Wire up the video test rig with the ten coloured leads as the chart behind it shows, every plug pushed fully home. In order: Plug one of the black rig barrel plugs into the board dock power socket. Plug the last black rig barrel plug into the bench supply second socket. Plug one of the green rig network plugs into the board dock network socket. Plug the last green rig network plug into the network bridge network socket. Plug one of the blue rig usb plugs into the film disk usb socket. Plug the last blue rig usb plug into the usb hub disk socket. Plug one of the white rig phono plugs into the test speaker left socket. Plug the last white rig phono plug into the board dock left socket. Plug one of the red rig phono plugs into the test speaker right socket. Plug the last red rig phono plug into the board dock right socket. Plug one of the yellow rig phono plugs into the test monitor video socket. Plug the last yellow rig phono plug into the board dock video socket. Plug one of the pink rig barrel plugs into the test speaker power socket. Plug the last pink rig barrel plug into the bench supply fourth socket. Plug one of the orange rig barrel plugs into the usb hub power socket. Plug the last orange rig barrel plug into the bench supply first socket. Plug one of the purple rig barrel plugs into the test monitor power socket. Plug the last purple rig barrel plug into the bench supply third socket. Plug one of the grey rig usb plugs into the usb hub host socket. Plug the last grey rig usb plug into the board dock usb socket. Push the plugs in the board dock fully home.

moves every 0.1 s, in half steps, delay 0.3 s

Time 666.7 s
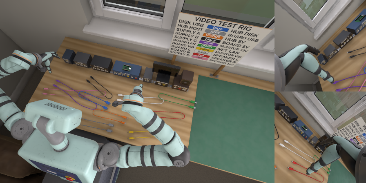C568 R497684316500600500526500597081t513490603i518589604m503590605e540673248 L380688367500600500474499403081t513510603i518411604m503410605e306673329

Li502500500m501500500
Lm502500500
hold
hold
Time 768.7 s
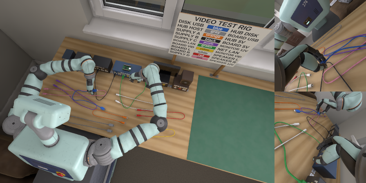C568 R494735363501600506403499526024t513522604i520558605m506557605e525703286 L421736349501600501490500599009t513474605i520455605m505451605e350697358

L404498570500450500500
L404508570500450500500
L407516570500450500500
L407524570500452500500
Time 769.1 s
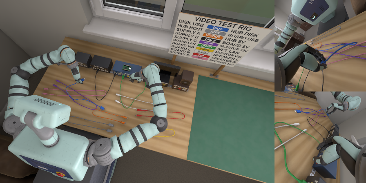C568 R494735363501600506403499526024t513522604i520558605m506557605e525703286 L397731367501600501449500586009t513474605i520455605m505451605e320696354

L410528566500452500500
L411530565501452502500
L422530560501458502500
L443532552503468501500
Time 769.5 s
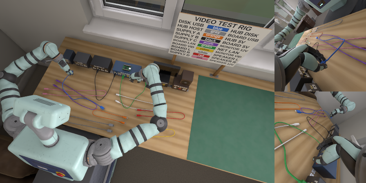C568 R494735363501600506403500526024t513522604i520558605m506557605e525703286 L376736382502600501420501560009t513474605i520455605m505451605e305698347

L467534541503480501500
L488536529
L501528516501498502500
L503510505
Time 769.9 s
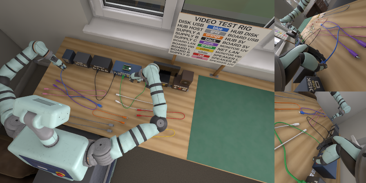C568 R494735363501600506403500526024t513522604i520558605m506557605e525703286 L361744395501600502406500535009t513474605i520455605m505451605e300701344

hold
hold
hold
hold
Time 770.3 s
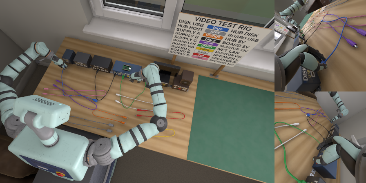C568 R494735363501600506403500526024t513522604i520558605m506557605e525703286 L360749399500600502406500533009t513474605i520455605m505451605e302703345

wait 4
L501496497
hold
hold
L505498508496504498500
